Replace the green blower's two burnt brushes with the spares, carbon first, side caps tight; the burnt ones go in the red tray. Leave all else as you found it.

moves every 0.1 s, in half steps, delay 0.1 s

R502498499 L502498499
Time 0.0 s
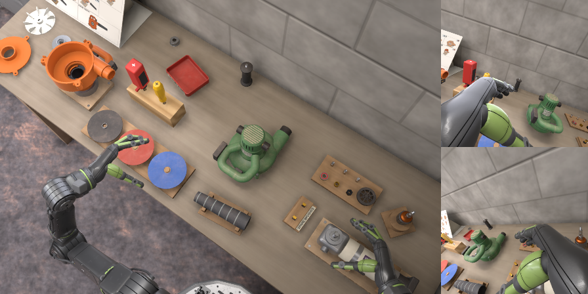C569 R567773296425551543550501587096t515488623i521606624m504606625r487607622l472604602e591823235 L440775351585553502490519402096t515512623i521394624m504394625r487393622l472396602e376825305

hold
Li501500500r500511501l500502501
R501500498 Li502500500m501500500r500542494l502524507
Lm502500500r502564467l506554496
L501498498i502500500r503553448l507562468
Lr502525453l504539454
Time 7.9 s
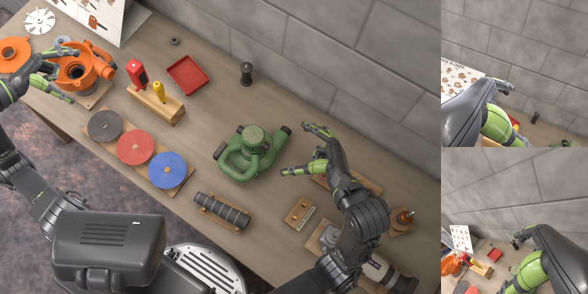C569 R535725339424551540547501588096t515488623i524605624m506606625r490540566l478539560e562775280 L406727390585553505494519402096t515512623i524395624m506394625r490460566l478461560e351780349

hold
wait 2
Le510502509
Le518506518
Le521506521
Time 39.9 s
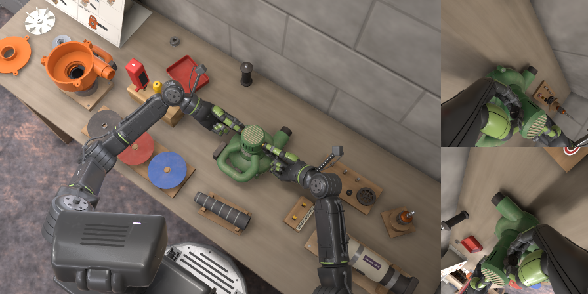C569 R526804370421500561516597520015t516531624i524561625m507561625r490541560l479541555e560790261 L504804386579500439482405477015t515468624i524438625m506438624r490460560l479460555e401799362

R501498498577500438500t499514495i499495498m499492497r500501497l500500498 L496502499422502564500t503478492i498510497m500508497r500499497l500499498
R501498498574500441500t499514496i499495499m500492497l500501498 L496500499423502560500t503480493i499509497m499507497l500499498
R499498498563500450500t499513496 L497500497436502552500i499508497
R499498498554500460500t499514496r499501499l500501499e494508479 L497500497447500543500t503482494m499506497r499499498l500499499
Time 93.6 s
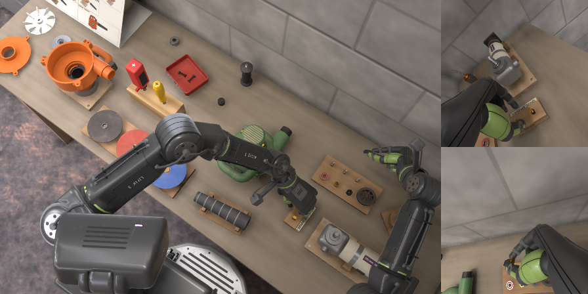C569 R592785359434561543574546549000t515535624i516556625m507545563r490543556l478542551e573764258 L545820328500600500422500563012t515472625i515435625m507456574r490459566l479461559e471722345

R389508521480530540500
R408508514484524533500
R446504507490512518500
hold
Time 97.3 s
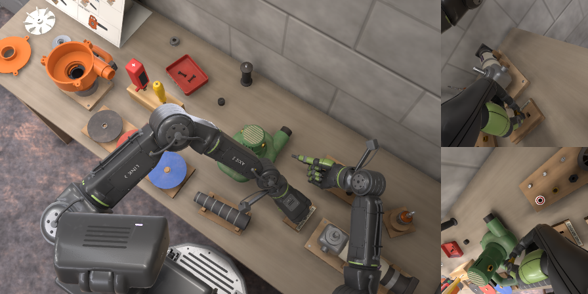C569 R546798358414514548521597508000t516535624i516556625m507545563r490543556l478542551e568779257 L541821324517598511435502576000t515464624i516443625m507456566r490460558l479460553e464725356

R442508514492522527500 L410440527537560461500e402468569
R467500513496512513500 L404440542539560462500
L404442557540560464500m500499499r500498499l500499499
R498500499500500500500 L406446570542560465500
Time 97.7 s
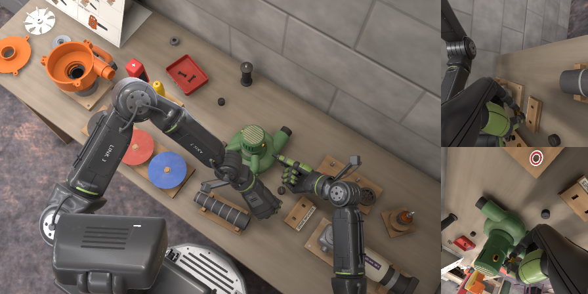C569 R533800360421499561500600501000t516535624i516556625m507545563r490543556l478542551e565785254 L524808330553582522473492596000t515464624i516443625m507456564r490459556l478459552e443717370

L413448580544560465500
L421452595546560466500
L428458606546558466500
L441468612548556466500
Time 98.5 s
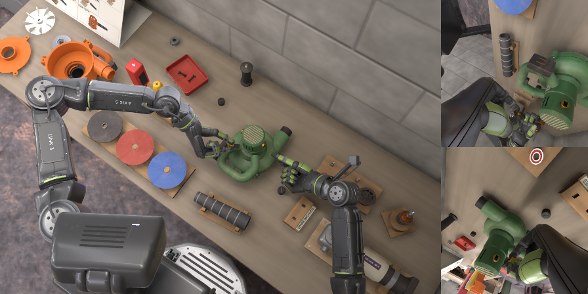C569 R533800360421500561500600500000t516535624i516556625m507545563r490543556l478542551e565786254 L496788369595531493528428563000t515463624i516443625m507455563r490457556l478458551e386740381

L493504592546554459500
L499514579544554457500e522538503
L502522561542552456500e536538507
Rt501513495 L505534539537546461500
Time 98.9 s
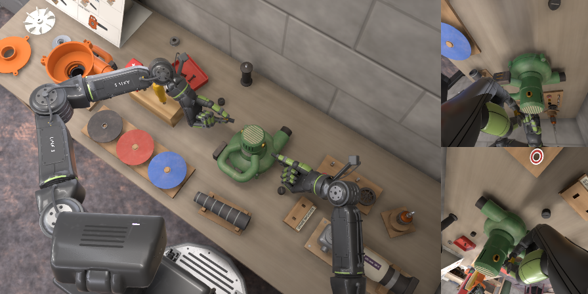C569 R533800360421500561500600500000t516535624i516556625m507545563r490543556l478542551e565785254 L494788389592509461520405524000t515463624i516443625m507455563r490457556l478458551e386749381

L504542520529538467500
R501492498500500500500 L502522507516522480500
hold
R499498498 L499498498502500499500
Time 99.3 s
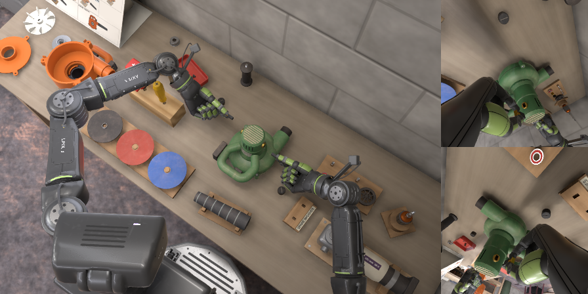C569 R533800360421500561500600500000t515536624i516556625m507545563r490543556l478542551e565786254 L494795394579500438500400501000t515463624i516443625m507455563r490457556l478458551e393757382

hold
hold
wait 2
R501498498 L501496496
R501500498 L504496495
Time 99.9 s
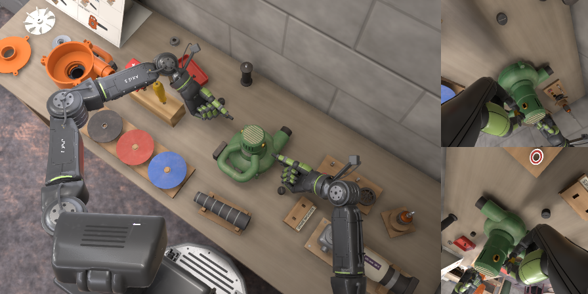C569 R533800360421500561500600500000t515536623i516556625m507545563r490543556l478542551e565786254 L494795394579500438500400500000t515463624i516443625m507455563r490457556l478458551e392757382

hold
hold
Lt503487496i503514495
hold
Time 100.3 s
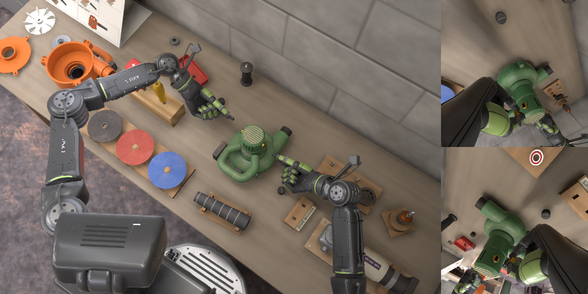C569 R534801360421500561500600500000t515536623i516556625m507545563r490543556l478542551e565786254 L495795394579500438500400500000t515463624i516443625m507455563r490457556l478458551e393757382

R496502505499502498500 L504510493499498502500
R487510521497502495500 L513536485499498504500
R483514530498502493500 L519548479498498506500
R481510528498504493500 L519538479496496505500
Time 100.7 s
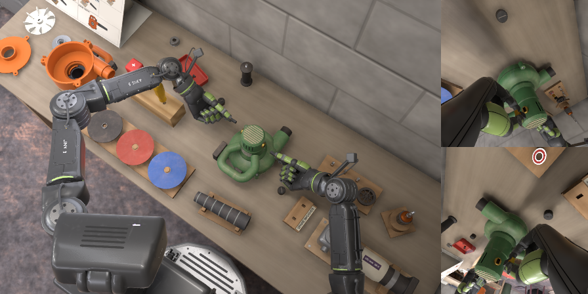C569 R532802363421502562502600499000t515536623i516556625m507545563r490543556l478542551e564786256 L497800392579501439502400501000t516464624i518443626m507455563r490457556l478458551e394759382

R484504518 L516520482
L506506487499500502500
R498498499
hold
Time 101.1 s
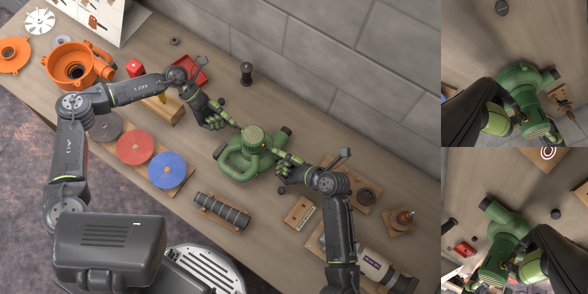C569 R529804367423505563504600498000t515536623i516556625m507545563r490543556l478542551e563787260 L499804390580502440504400502000t516464624i518443626m507455563r490457556l478458551e396761382

hold
R498498499 L502498499
R495498503 L506498495
R493498504 L507498492
R490498505 L507498490
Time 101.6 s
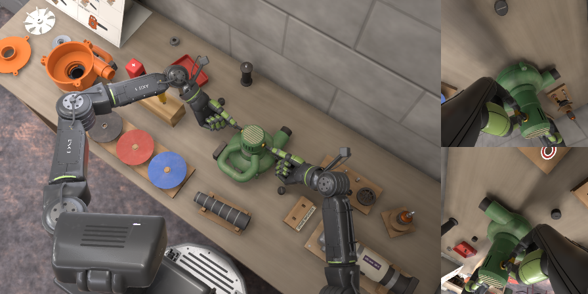C569 R529804367423505563504600498000t515536623i516556625m507545563r490543556l478542551e563787260 L500804389580502440504400502000t516464624i518443626m507455563r490457556l478458551e397761382

R490498505 L507498492
R499498498 L499498498
hold
hold
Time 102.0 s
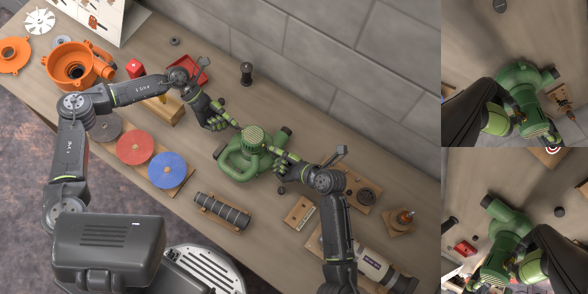C569 R528804368423505563504600498000t515536623i516556625m507545563r490543556l478542551e562787261 L501804389580502440504400502000t516464624i518443626m507455563r490457556l478458551e397761382

hold
hold
hold
hold
R496498499498500499500 L501498496
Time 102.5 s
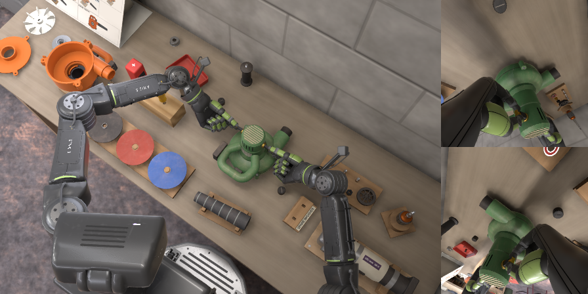C569 R528804368423505563504600498000t515536623i516556625m507545563r490543556l478542551e563787261 L501804389580502440504400502000t516464624i518443626m507455563r490457556l478458551e397761382

R494498500499500498500 L504498493t504487495i501514494
R491496503t500513496 L507498490
R493498504 L510498488
R493498502 L512496489
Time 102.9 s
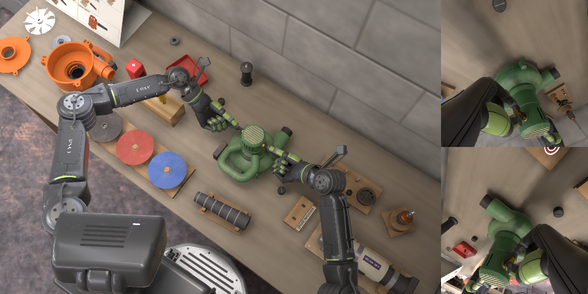C569 R527804368423506563505600497000t515536623i516556625m507545563r490543556l478542551e562787262 L501804388580502440504400502000t517464624i517444625m507455563r490457556l478458551e397761382

R501498496 L499498498
Lt501486496
L498498499
hold
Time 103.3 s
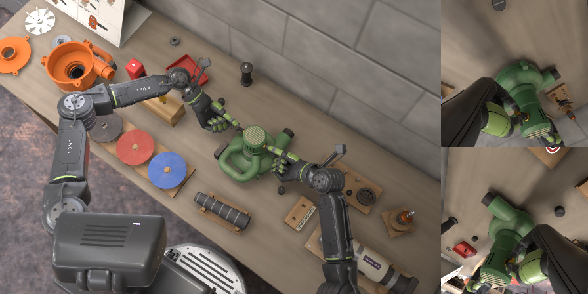C569 R527804369423506563505600497000t515536624i516556625m507545563r490543556l478542551e562787262 L501804388580502440504400502000t518465624i517444625m507455563r490457556l478458551e397761382

hold
hold
L501496498
L504496499500502500500
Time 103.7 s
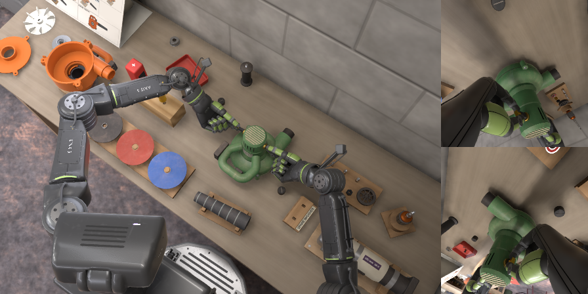C569 R527804369423506563505600497000t515536624i516556625m507545563r490543556l478542551e562787262 L502804388580502440504400502000t517465624i517444625m507455563r490457556l478458551e398761382

R498498499 L509496498500506500500
L510496495
R496498501 L511496493
L509498492
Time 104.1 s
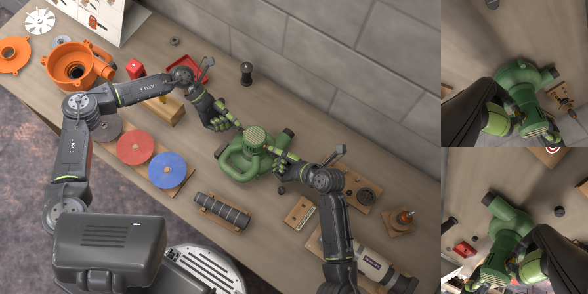C569 R527804369423506563505600497000t514536624i516556625m507545563r490543556l478542551e562787262 L503804388578502438504400502000t517465624i517444625m507455563r490457556l478458551e400761382

L507498492
R496498501t502513496 L507498490
L507498490
L506498493
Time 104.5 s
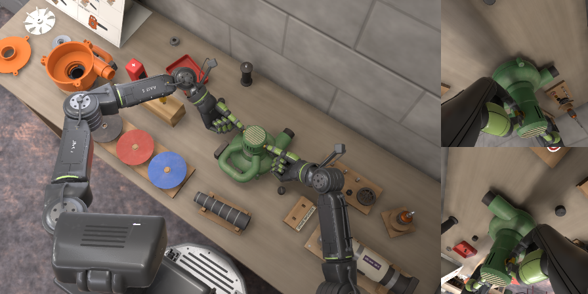C569 R526804369423506563505600497000t515536624i516556625m507545563r490543556l478542551e562787263 L505804386578502438504400502000t516464624i517444625m507455563r490457556l478458551e401762382

hold
hold
hold
Rt501508498i501492498 Lt501491497i501508497
Rt500501500i500499500 Lt500499500i500501500
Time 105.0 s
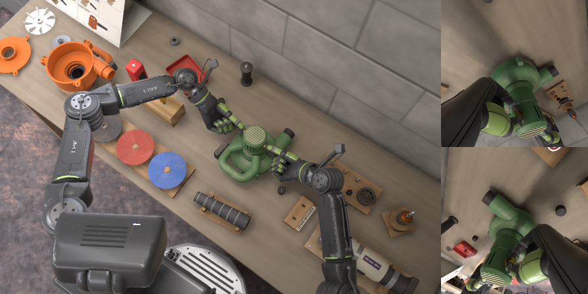C569 R526804369423506563505600497000t515536624i516556625m507545563r490543556l478542551e562787263 L506804386578502438504400502000t516464624i517444625m507455563r490457556l478458551e402762382

Rt500498500i500502500 Lt500502500i500498500
Rt500496500i500503500 Lt500504500i500497500
Rt500496499i499504499 Lt500506500i499495500m500500502r500501501l500501501
Rt500497500 Li499494500m500499504r500501502
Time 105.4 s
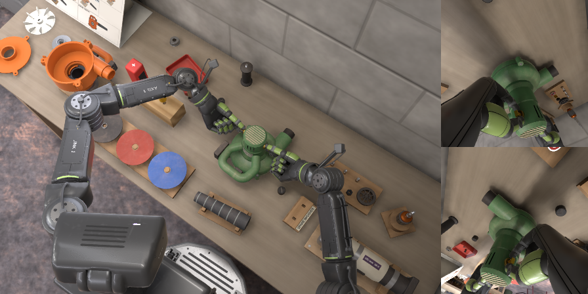C569 R526804369423506563505600497005t515533624i516559626m507545563r490543556l478542551e562787263 L506804386578502438504400502005t516467624i516441625m507455563r490457556l478458551e402762382

Ri499504500m500499504r500498503l500499503 Lt499503500i499496500m500501505r500502506l501502505
Rr500499503 Lm499502507r500501504l501501504
R502496494i500502500m500499508r500498507l501498506 L494498500r500503504l501502504
R512496487t501499500i500501500m499500505r500500504l500499504 L484498510r500502503l501502503
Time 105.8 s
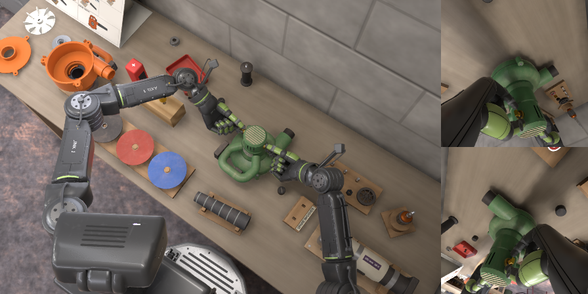C569 R526804369423506563505600497009t515530624i515563625m507544566r490542559l478541553e562787263 L506804386578502438504400502010t515471624i515436625m506456570r490459561l479460555e402762382

R519496479r500499503l500500503 L476492518500502500500m500500502r500501503
R524494470501502504500t500499500m500500502r500500502l500500502 L470476524502502499500m500500502r500500502l500500502
R524488461502502507500m500500502r500500502 L467462526504504495500m500500502r500500502
R524482455504502507500m500500502r500500502 L467454528502504492500m500500502r500499502
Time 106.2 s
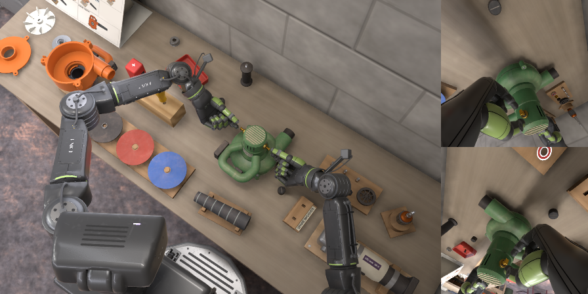C569 R531803364423504564503600498010t515529624i515564625m506544571r490541563l478540557e563787259 L500801391578502437504400501010t515471624i515436625m506457573r490461564l479462558e399761382

R520484460505502506500m500500502r500500502l501500501 L472460523502502494500l500499501
R511490478m500500502l501500501 L483476514
Rm500500502r500499501 L495492503
Rr500499501l500499501
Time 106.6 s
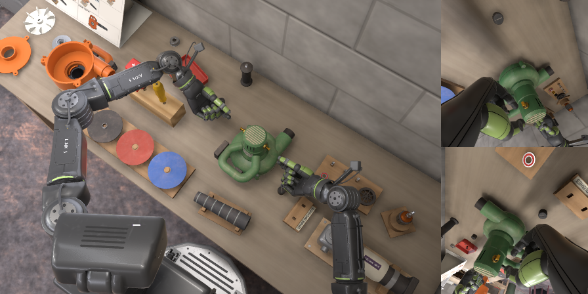C569 R534800358424500565500600500010t515529624i515564625m506543573r490541565l479540559e565786250 L495795395577500436500400500010t515471624i515436625m506457574r490460566l479461559e395758382

hold
R499498498 Li500499500
Lt500507501i500490502m500499507
Lt500521502i502477502m499493527
Lt500534500i505467500m498467546
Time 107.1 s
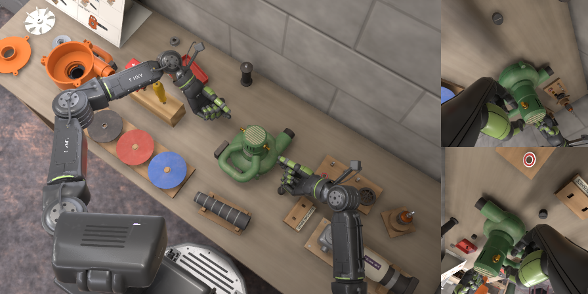C569 R534800358424500565500600500010t515529624i515564625m506544574r490540566l478539560e565786250 L496795395577500436500400500012t515472625i515433626m506457575r490460566l479461559e396758382

Lt500534497i507470497m499444542
Li505482497m501446524
Li504491498m501466506
Lt500504499i502496499m501486500
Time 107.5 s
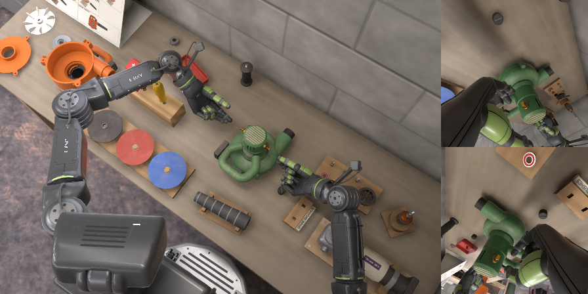C569 R534801358424500565500600500010t515529624i515564625m506544574r490540566l478539560e565786250 L496795395577500436500400500090t515508624i522398625m505408625r490460566l479461559e396758382

hold
hold
Rt500498501i500503501m500500502
Rt500489502i500514502m499501513
Rt500475502i503528502m498517537
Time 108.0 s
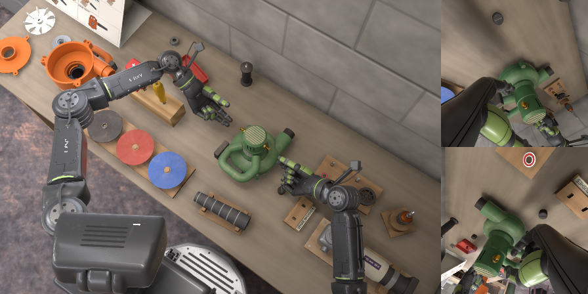C569 R534801358424500565500600500010t515529624i515565626m506543574r490540566l478539560e565786251 L496795395577500436500400500096t515512623i524394624m506394626r490460566l479461559e396758382

Rt500465499i506531499m497546547
Rt500469497i505526497m499558537
Ri506516497m502543515
Rm503525502
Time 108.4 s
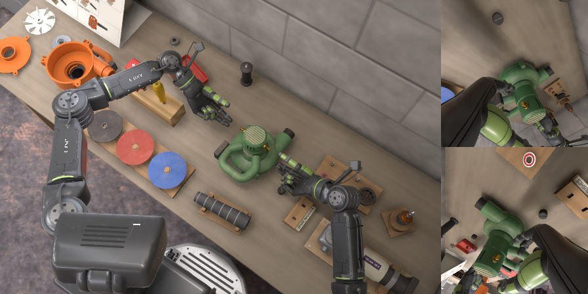C569 R534801358424500565500600500078t515496625i520598626m504582624r490540566l478539560e565786251 L496795395577500436500400500096t515512623i524394624m506394626r490460566l479461559e396758382

hold
hold
hold
hold
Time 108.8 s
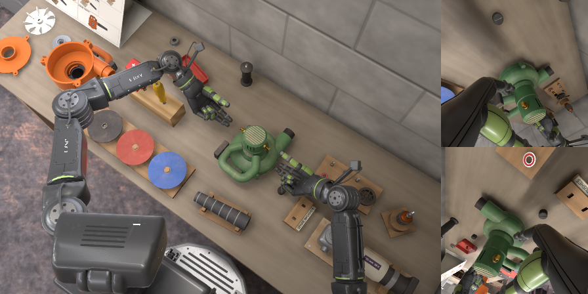C569 R534801358424500565500600500096t515488623i524604625m507606626r490540566l478539560e565786251 L496795395577500436500400500096t515512623i524394624m506394626r490460566l479461559e396758382

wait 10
R502506494496488472500t500508501i500496500m500495499 L497510516520502518500t500492502i500506502m500504500
R501514490490478443500t500516501i500488500m500488499 L493522536539504537500t500482502i500516502m500512500
R502516488489472432500t500515501m500489500 L494524546545506545500i500515501
R502520486489470432500t500512500m500487500 L494528546544504547500t500488500i500510500m500511500
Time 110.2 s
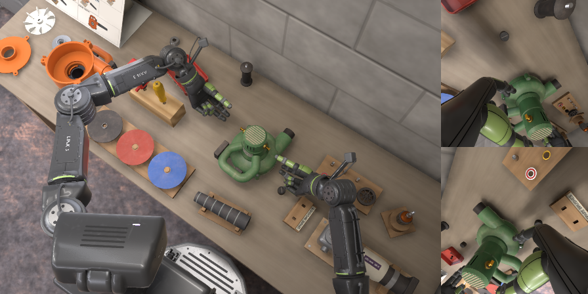C569 R534804357421524556527596497082t515499624i523595627m507598625r490540566l478539560e567782253 L495799400573525437517403482083t515501625i524405626m506402626r490460566l479461559e399754383

R500520485492470431500t500513500i500492499m500487500 L494528546545504545500t500491499i500508499m500512500e561450504
R496520484492468431500t500514500i500488500m500488500 L494528548547504545500t500489500i500510500m500512500e565456499
R495520482490466434500t500513500i500487500m500488500 L494526548547504545500t500487500i500511500m500512500
R494520484490462434500t500509500i500488500m500488500 L495528544547504545500t500489500i500512500m500512500
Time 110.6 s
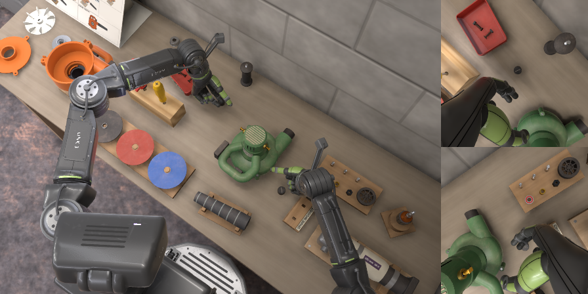C569 R535810353433565536571570504054t515515624i523583625m507584625r490540566l478539560e569776260 L493808411555566450546425453056t515488624i524417626m506416626r490460566l479461559e411744384

R494524484488462436500t500502500i500495500m500490500 L496530543545504545500t500498500i500502500m500502500
R494522486488462436500t500502500i500495500m500495500 L497530539545504545500t501484497i499509499m500509498r500500498l500500499
R493524488485462437500t500502500i500498500e493484544 L498532533545506545500t500499499i500502499m500502499r499500500l500500501
R491526489485464439500t501514497i500492499m500494498r500500498l501501498 L501536523545506545500t501483496i499511498m500511497r500500499l500500499
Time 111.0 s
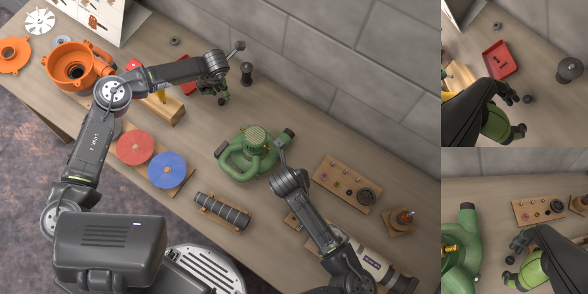C569 R535817349465593514592531524039t515520624i523574625m506573625r490540566l478539560e568773268 L491815422527593475564463432035t515475624i523426625m506425625r490460565l478461559e426741381

R492530493485468447500t500505499i500498500m500497499r500500499l501500500 L503540511538504539500t500505501i501500500m501502501r500500501l501500501
R491532495487474459500t501513497i500493499m500492498r500501498l501501498e490502526 L502542501531502530500t501492499i500504500m500504500r500500499l501500499e561548472
R495520496493486475500t500493501i500502500m500503501r500500501l500500501 L501526498518500518500t499509502i501497501m500497502r500500501l500500501
R496506499 L499510498
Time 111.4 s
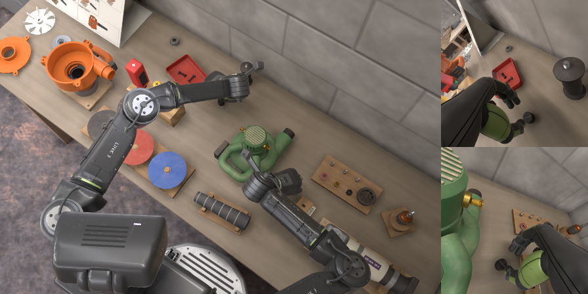C569 R535824347498600501590501543022t516531622i523568625m506567624r490540565l479539558e565771277 L490824426500600499566499425026t516471623i523431625m506430625r490460565l479461559e441746376

Ri500504501 Ll500500501
hold
hold
hold
L497498497
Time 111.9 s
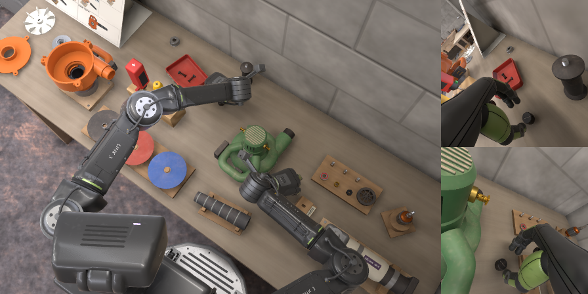C569 R535824347500600501590500543035t515522624i523572626m506572625r490540566l479539559e564772278 L490825426499600500567501425035t514478624i524429625m506428625r490460566l479461560e443748375

hold
L497498497
hold
hold
R501522498 L497520497
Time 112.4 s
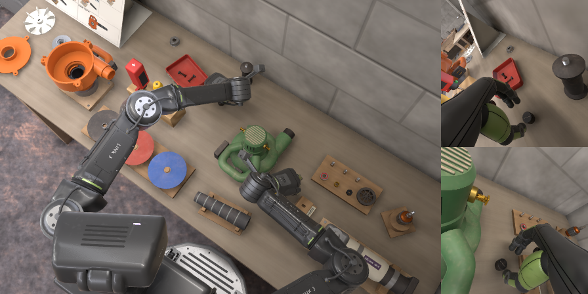C569 R535824347500600501590500543035t515522624i523572626m506572625r490540566l479539559e564772278 L490825426499600500567500426035t514478624i524429625m506428625r490460566l479461560e443748375

R503544497 L496542499500502500500
R502548499 L498546499
R501538498 L498534499
R499526498 L497526497
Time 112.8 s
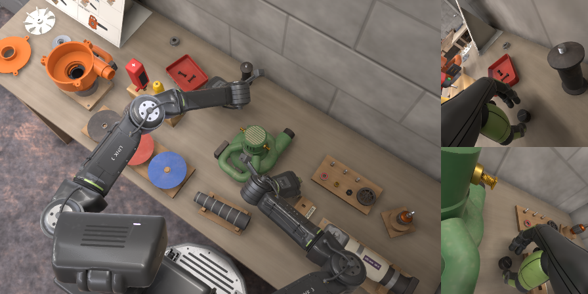C569 R536832347500600500590500543035t515522624i523572626m506572625r490540566l479539559e563775277 L490832426499600500566500425035t514478624i524429625m506428625r490460566l479461560e444753374

R497518497 L497518497
R498508499 L499508498
hold
hold
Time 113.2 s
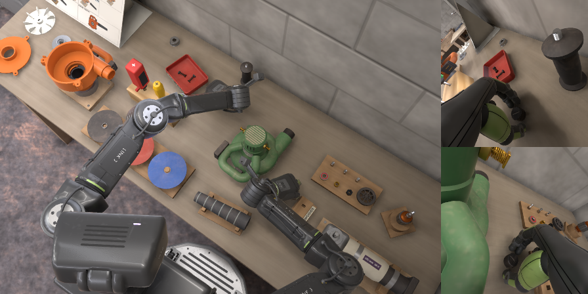C569 R536836347500600501590500543035t515522624i523572626m506572625r490540566l479539559e562777277 L490836426499600500566500425035t514478624i524429625m506428625r490460566l479461560e445756373

R498498499498500499500
hold
hold
hold
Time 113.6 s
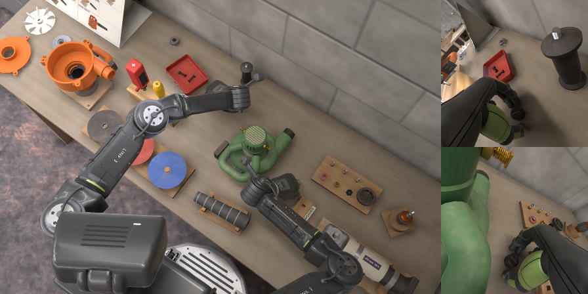C569 R536836347500600500590500543035t515522624i523572626m506572625r490540566l479539559e562777277 L490837426499600500566500425035t514478624i524429625m506428625r490460566l479461560e445756373

hold
Rt500511501i500488500m500489501 Lt501488500i500511500m500512500
Lt501489498i499505499m500505498r500500499l500500499
Rt500503500i500497500m500498500 Lt500496500i500503500m500504500r499500500l501500500
Rt501513496i499493498m499494497r500500499l500500499 Lt500497500i500504500m500505500r500500501
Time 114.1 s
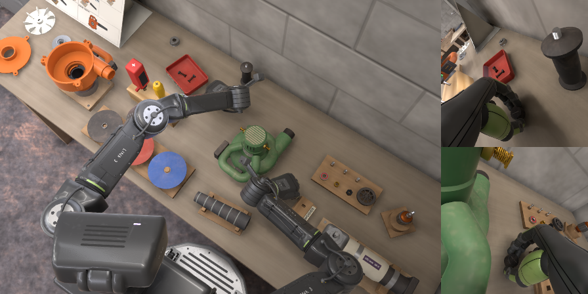C569 R536836347500600500590500543019t515529625i524563626m507563626r490540566l479539559e562777277 L490837426499600500566500425020t515470624i524435625m506435625r490460566l479461559e445756373

Rt502521492i499490496m499491495r500500497l501500497 Lt501488497i499508499m500508498r500500499l500500499
Rt503529489i498484495m499485494 Lt503471488i498516495m499516493r500500497l500500497
Rt504536483i497480492m499482492r500500497 Lt505460479i497520491m499519489
Rr500500497l501500498 Lt504464482i497518492m499517491r500500497
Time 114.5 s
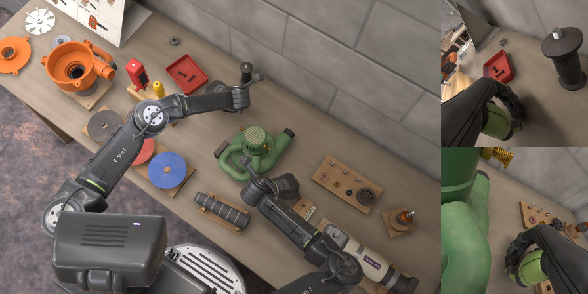C569 R536836347500600500590500543015t516533624i524562625m506563624r490540563l479539557e562777277 L490837426499600500566500425015t515467623i524438625m505438625r490460564l479461558e445756373

R499490498t504533485i497481493m500484493l500500498 L498490499t504466484i497519493m500518492r500500497l501499497
R499476498t503530486i497483493m501485493r500500497l500500498 L498476499t504468485i497518493m500517492
R500466500507506511500t503527488i497484494m501487494r500500497l500500498e513484491 L497462497490496493500t503470487i497517494m501516493r500500497
R504464501515514532500t502524490i497487495m500489495l500501498e523486465 L496456493473488479500t503474489i497515495m500514494r500499497l500500498
